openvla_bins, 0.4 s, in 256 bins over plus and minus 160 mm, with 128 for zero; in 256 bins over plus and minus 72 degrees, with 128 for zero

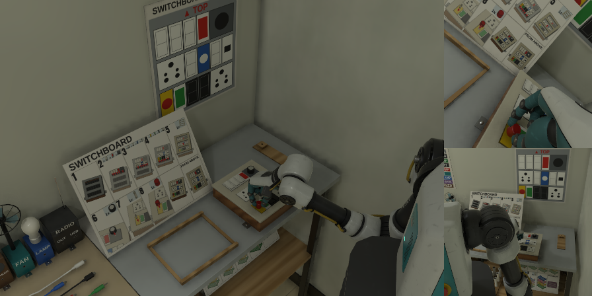R 113 168 1349, -2 77 64, -71 -46 54, 0, tips 7 36 125, 25 55 125, 6 45 69, -10 41 62, -22 41 56. Base. Camera 1051, 0 -78 -63

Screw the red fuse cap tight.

128 128 128 128 128 128 1 130 130 125 126 128 127 128 128 128 128 128 128 128 128 128 128 128 128
